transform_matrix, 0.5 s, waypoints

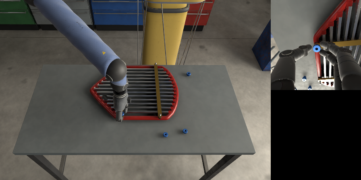R 723 -296 920, 0 0 -100, -99 15 0, 25, tips 0 -25 176, 15 23 178, -15 23 178. Base. Camera 1266 -232 1881, -59 1 -81, -1 100 1
matrix: -0.147 -0.989 0.004 0.723 -0.989 0.147 -0.002 -0.296 0.001 -0.004 -1.000 0.920; gripper: 0.025; thumb: 0.000 -0.025 0.176; index: 0.015 0.023 0.178; middle: -0.015 0.023 0.178
base: 0.000 0.000 0.000

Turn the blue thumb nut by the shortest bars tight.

matrix: 0.757 -0.653 0.001 0.722 -0.653 -0.757 0.002 -0.294 0.000 -0.002 -1.000 0.921; thumb: 0.000 -0.024 0.176
